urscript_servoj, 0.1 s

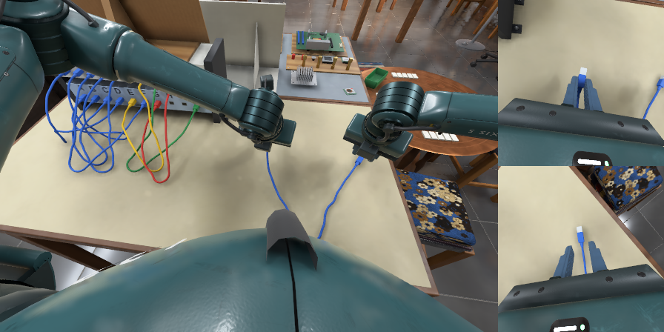R joints 93 46 -105 112 -119 81 -80, 491 -223 60, 37 -21 -91, -48 -88 1, 29. L joints 101 18 -115 108 -127 64 -85, 499 10 75, 58 -10 -81, -18 -98 -1, 13. Torso joints 338. Base. Head 8 52. Camera 103 10 459, 61 9 -79, 14 -99 0
servoj([1.6154, 0.8038, -1.8371, 1.9577, -2.0706, 1.4067, -1.3968]) # right
rq_move(188) # right
servoj([1.7587, 0.3062, -2.0051, 1.8920, -2.2101, 1.1225, -1.4859]) # left
rq_move(225) # left
set_torso([0.338])
set_base([0.000, 0.000, 0.0000])
set_head([0.1404, 0.9084])

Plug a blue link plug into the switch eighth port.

servoj([1.5913, 0.7748, -1.8815, 1.9873, -2.2254, 1.4389, -1.2858]) # right
rq_move(195) # right
rq_move(255) # left
